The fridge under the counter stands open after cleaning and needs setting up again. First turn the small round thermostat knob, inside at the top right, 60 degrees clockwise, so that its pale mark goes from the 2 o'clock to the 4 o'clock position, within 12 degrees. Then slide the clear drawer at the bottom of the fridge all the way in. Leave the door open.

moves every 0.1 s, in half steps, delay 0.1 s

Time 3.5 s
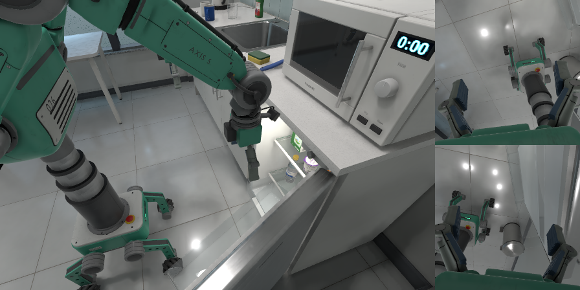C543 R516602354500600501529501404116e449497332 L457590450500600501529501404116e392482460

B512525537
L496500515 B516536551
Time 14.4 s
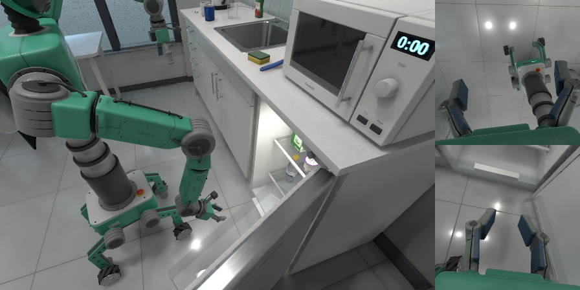C543 R495722379563574521531500405038e481600375 L438590503500600500553500415116e372482495

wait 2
R499492498
hold
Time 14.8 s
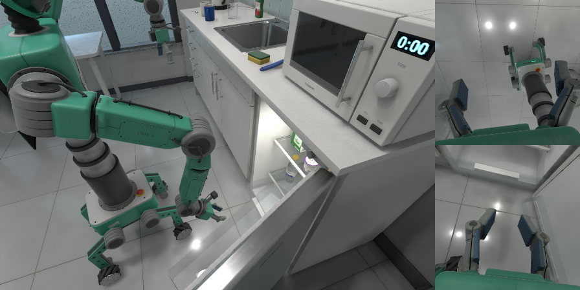C543 R495722379563574521531500405038e481599375 L438590503500600500553500415116e372482495

hold
hold
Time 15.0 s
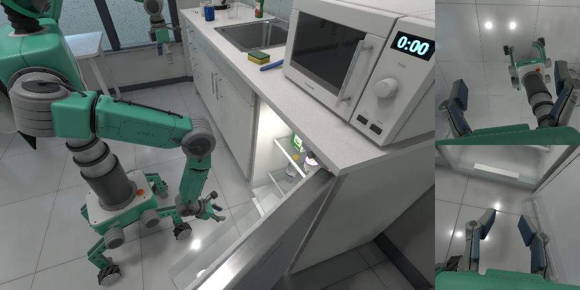C543 R495722379563574521531500405038e481599375 L438590503500600500553500415116e372482495

B503500500
R498496501 B514501500
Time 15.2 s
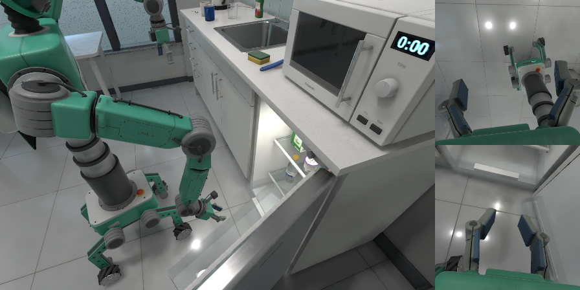C543 R496721380564574521531500405038e482599375 L439590503500600500553500415116e372482496

B528502501
B541503501
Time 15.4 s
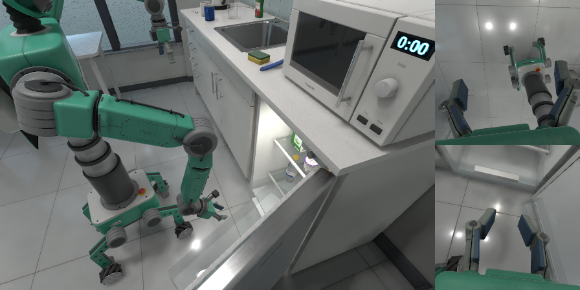C543 R500721382564574521531501405038e486599378 L442590506500600500553500415116e377482499

B551504501
B558504501
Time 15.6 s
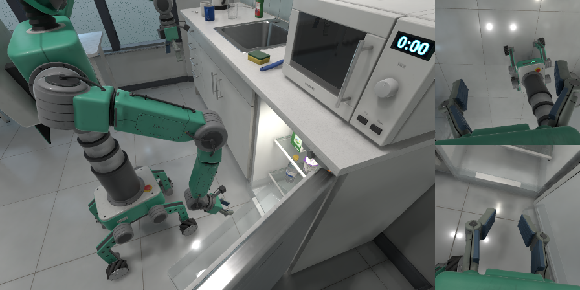C543 R509722389563574521531500405038e495599385 L452590513500600500553500415116e386482505

B560504501
B557503501
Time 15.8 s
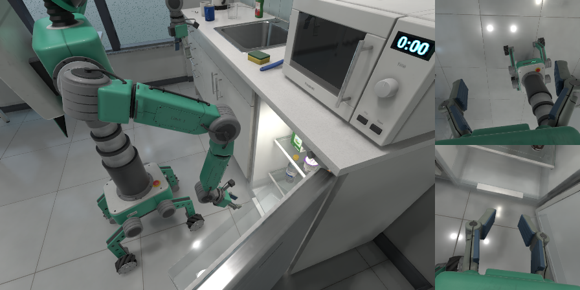C543 R520721397563574521531500405038e506599393 L462590521500600500553500415116e396482513

B551503501
B542503501
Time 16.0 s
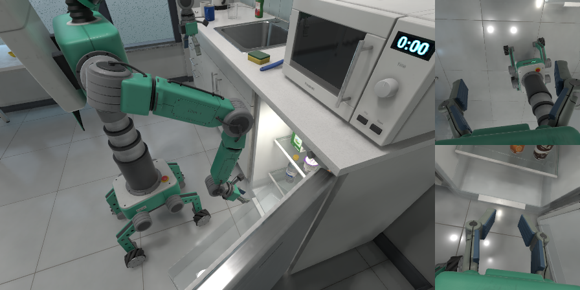C543 R531722406563575521532500405038e515599400 L473590529500600500553500415116e405482520

B530502501
B515501500
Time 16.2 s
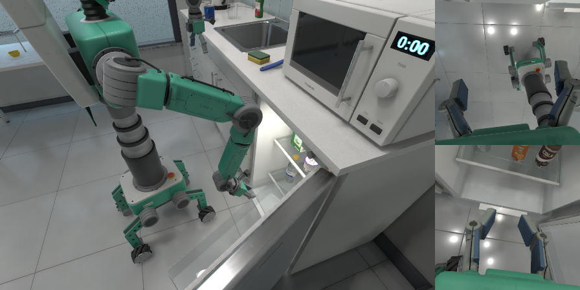C543 R535722409563575521532500405038e521599404 L477590532499600500553500415116e411482524

hold
hold
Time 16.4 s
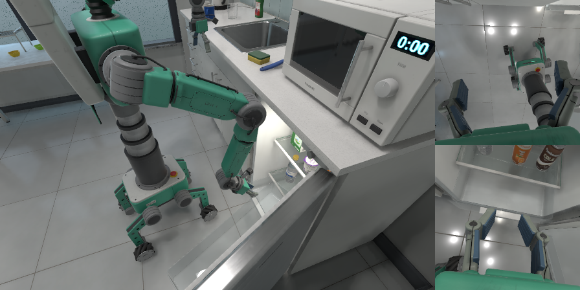C543 R536721409563574521532500405038e522599405 L478590532500600500553500415116e412482524

hold
hold
